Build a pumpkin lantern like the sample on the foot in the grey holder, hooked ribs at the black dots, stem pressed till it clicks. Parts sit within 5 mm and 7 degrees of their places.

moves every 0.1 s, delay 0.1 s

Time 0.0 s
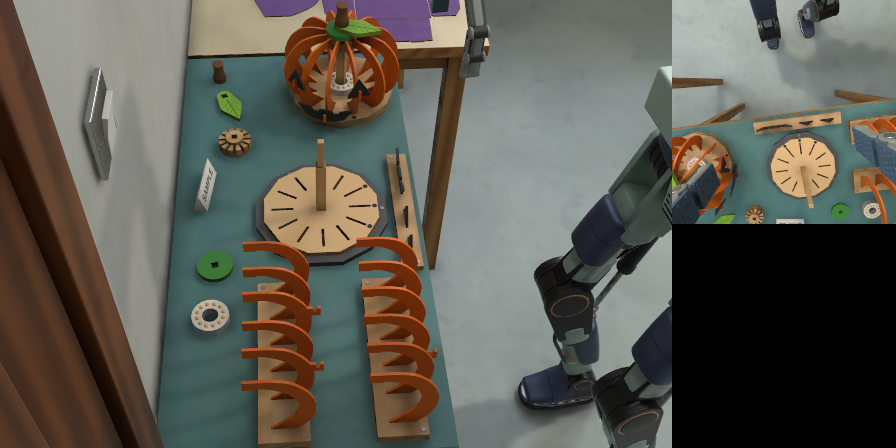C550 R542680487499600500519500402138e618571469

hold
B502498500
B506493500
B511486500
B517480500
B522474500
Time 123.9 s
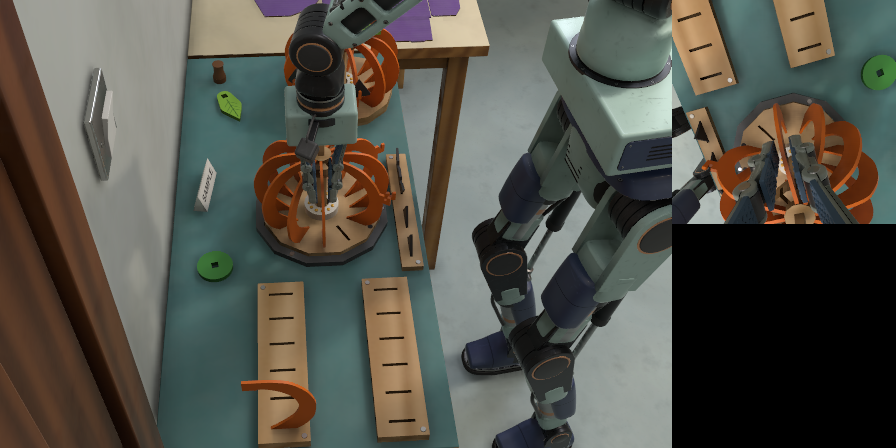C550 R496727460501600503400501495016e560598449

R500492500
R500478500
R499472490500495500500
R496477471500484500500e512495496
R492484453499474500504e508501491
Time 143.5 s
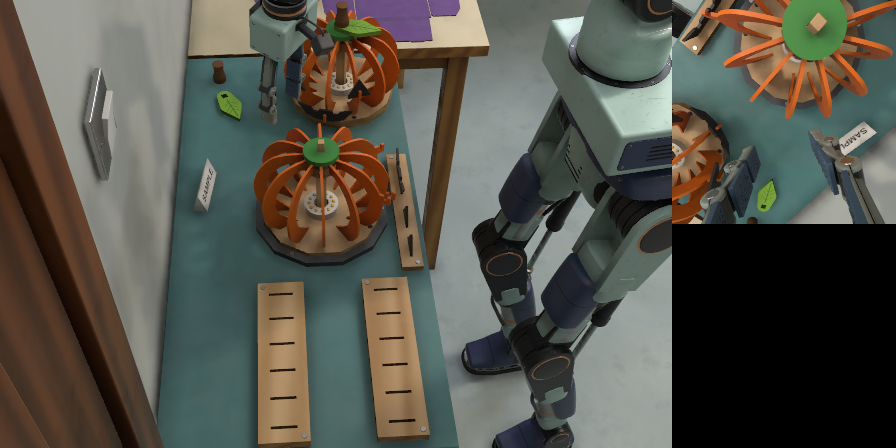C550 R475722507493600506443501418059e542598481

R469520546502518502500
R469520546502518502500e471536513
R470521545501518503500e473538515
R472522542501517503500e476538518
R476522537502515503500
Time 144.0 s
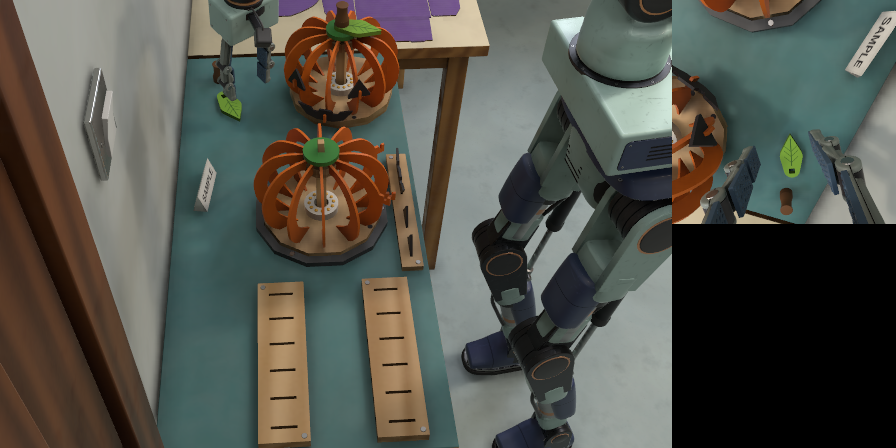C550 R461732530494599511421502439059e529614487

R482520528502511502500
R490517514501505502500
R495513505500502502500
R498507501
hold
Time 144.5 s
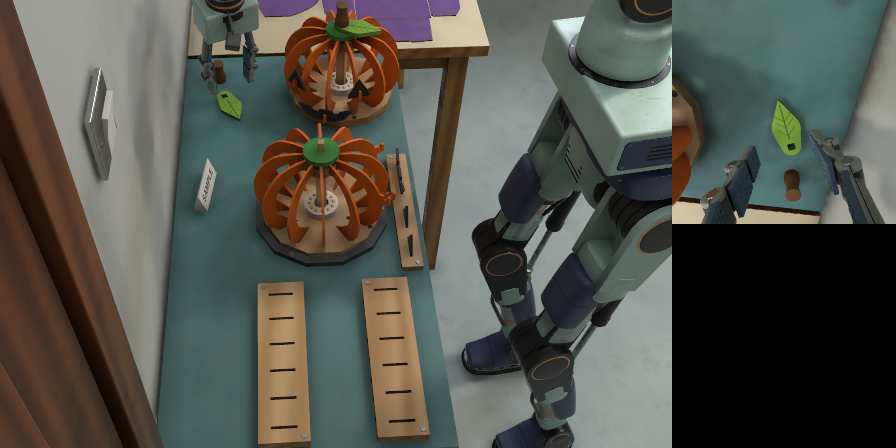C550 R453743542494599513411500454059e522628495

hold
hold
R499508499
R499516499
R499522499
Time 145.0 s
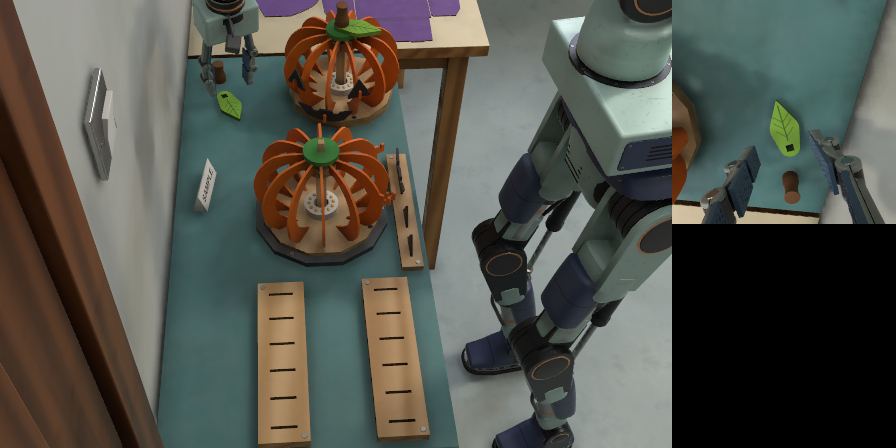C550 R452745542493599513411500453059e521630495

R499523499
R500521500
R499515500
R499507500
R500503500
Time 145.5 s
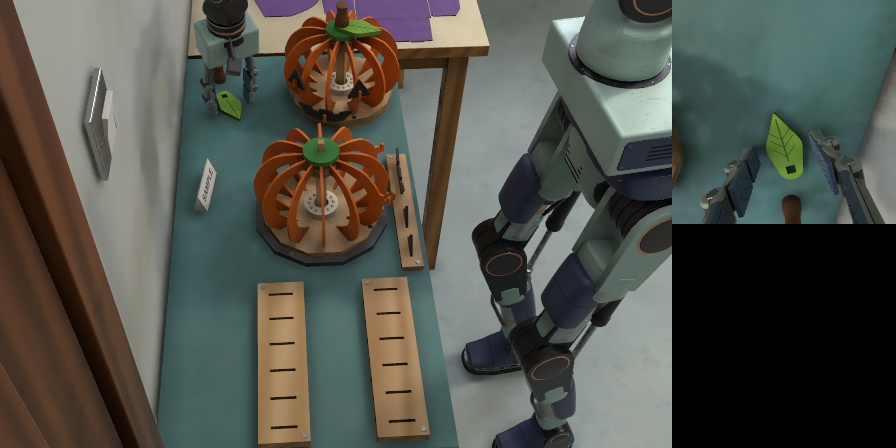C550 R452755542493599513411500454059e519636496

hold
R501500500500500500470
hold
hold
hold
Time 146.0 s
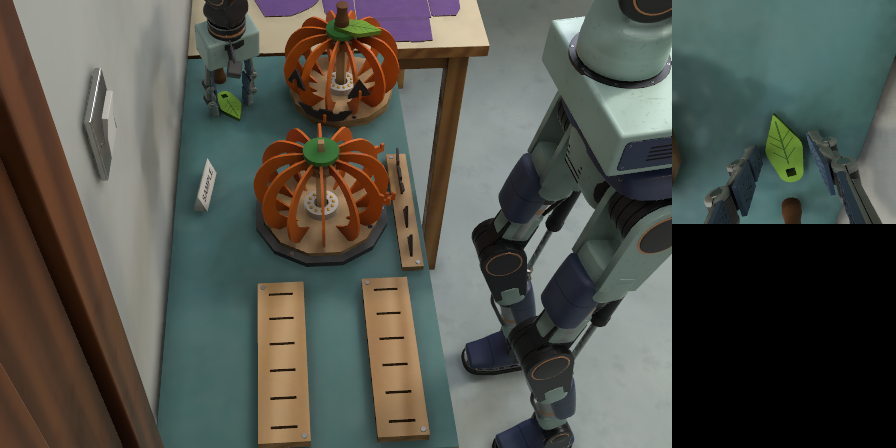C550 R452755542493599513411500454043e519636496

hold
hold
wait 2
R503490496500494499500
R506480491500488498500
R512475483499478497500
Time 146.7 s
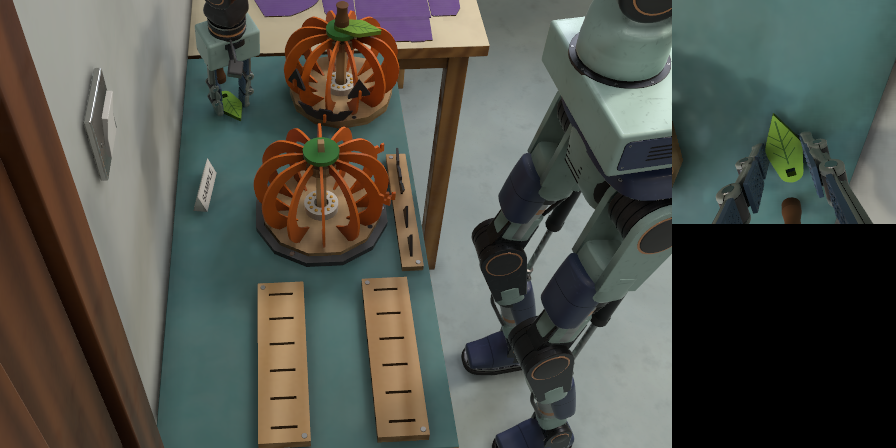C550 R453753540493599513415500448039e520631495

R518475477498469495500
R521475473498464494500
R522475471498462494500
R522476470497460495500
R522475470497460496500
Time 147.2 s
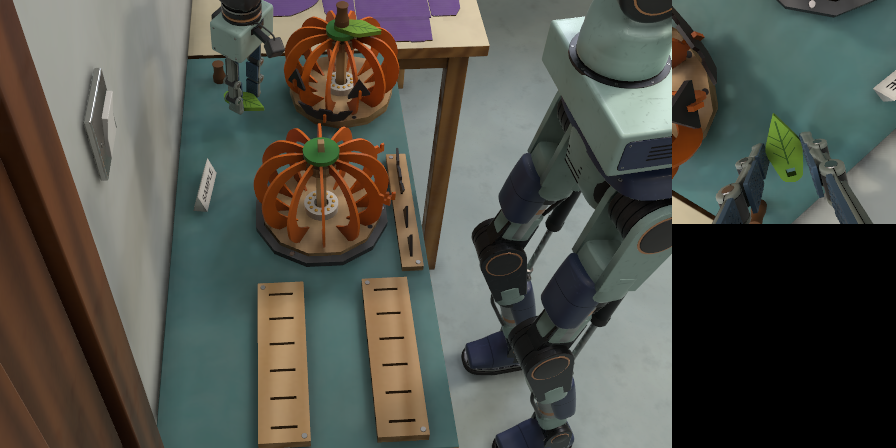C550 R463739527494600507461504408039e529612495

R522476472497461496500
R522476471497460497500
R522476470496460498500e521473504
R522476471496461498500
R522476470496460499500
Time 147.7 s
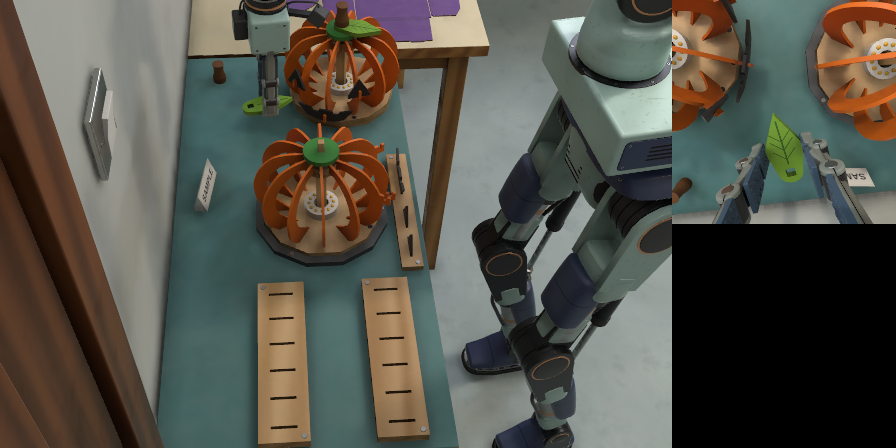C550 R475726511497600498534499406039e541596497

R522477471496461500500
R522476471496461500500
R521476471496461501500
R521477471495460502500
R522479471495461502500
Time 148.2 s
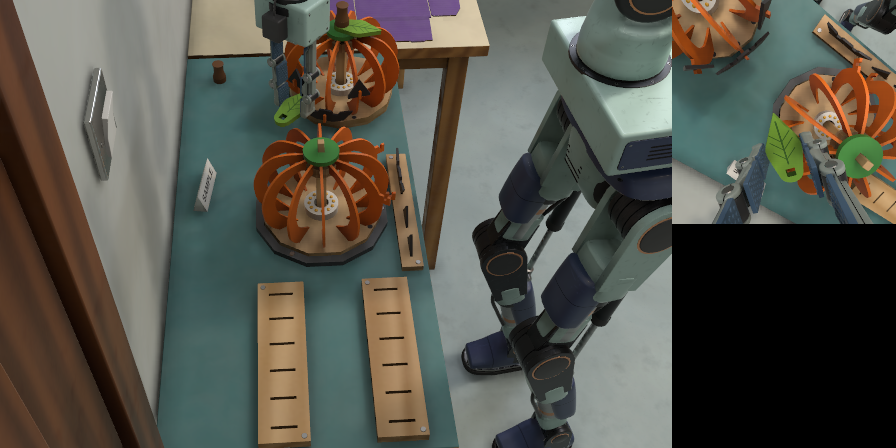C550 R486713495499600490589497454039e554585501

R520484473495465502500
R517491477496470503500
R510503487497482502500
R504512495498492500500
R501511499
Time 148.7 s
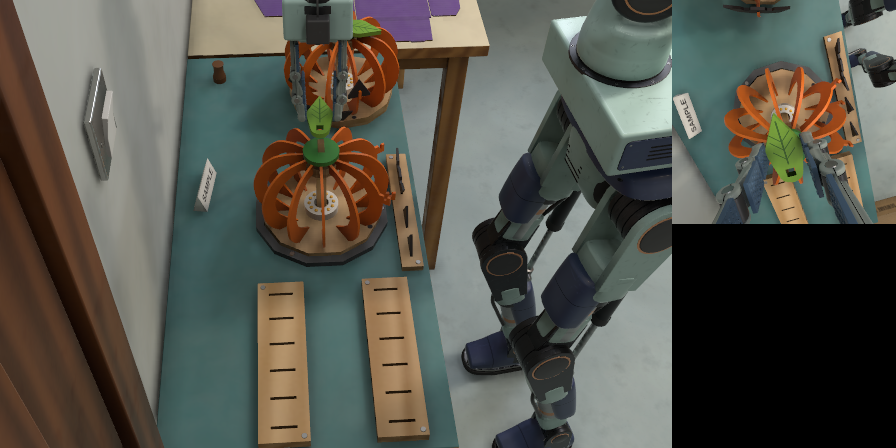C550 R495708484500599485600500503039e559581502

R500505500500500500500
hold
hold
R499500500
hold
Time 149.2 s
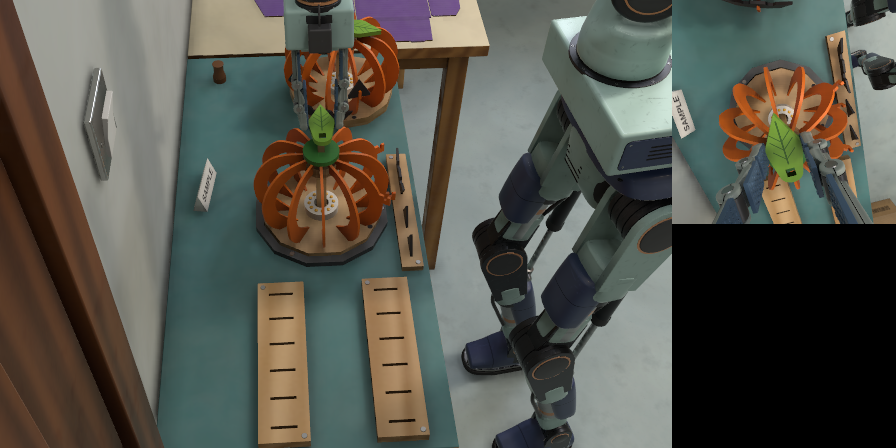C550 R495711484501599484600499505039e558582503

hold
R500501501
R500503502
R499504503501501500500
R499504503
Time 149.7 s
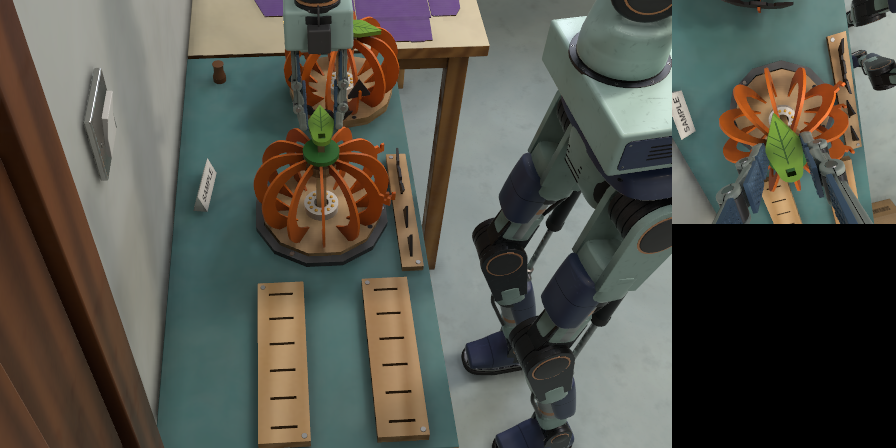C550 R495712485501599484600499504039e557583503

R500504501
R500505500
R500505500
R500505501
R500505501
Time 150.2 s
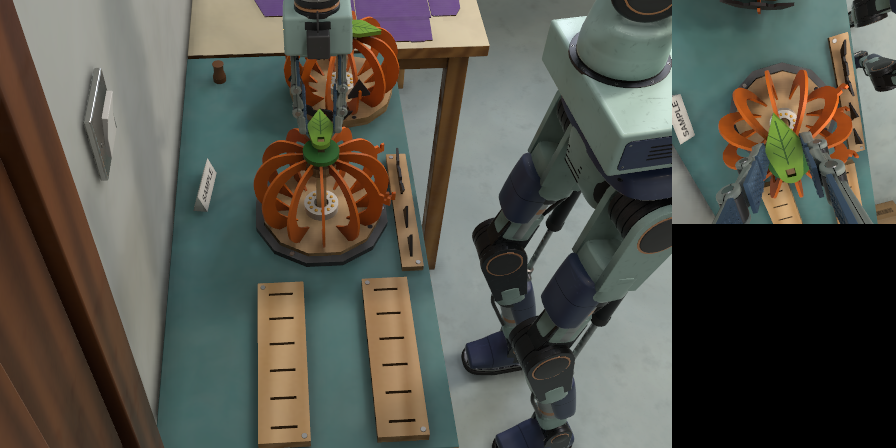C550 R494715485501599484600499504039e555584503

R500506501
R500506501
R500505501
R500503501
hold
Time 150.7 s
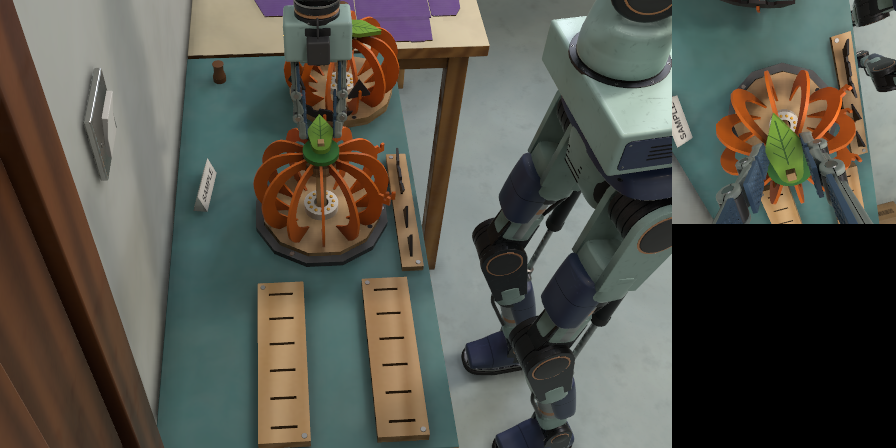C550 R494717485501599485600499504039e554585503

hold
R500500500
R500500500500500500518
hold
hold
hold
